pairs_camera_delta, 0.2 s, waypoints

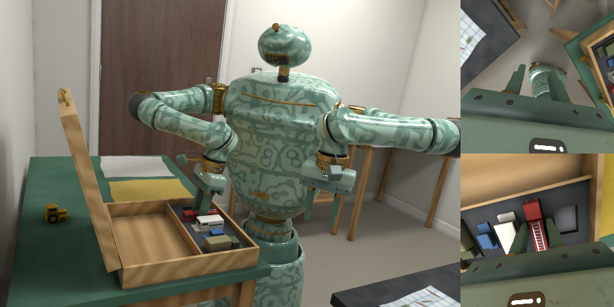R -84 158 953, -28 94 18, -44 -29 85, 33. L 203 145 802, -12 96 26, -91 -21 36, 44. Base. Camera 464, 12 -96 -26

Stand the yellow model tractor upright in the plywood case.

R: position x=+1 y=-27 z=-7 rotation rx=-0.4 ry=-1.7 rz=+0.3 | L: position x=+0 y=+0 z=+0
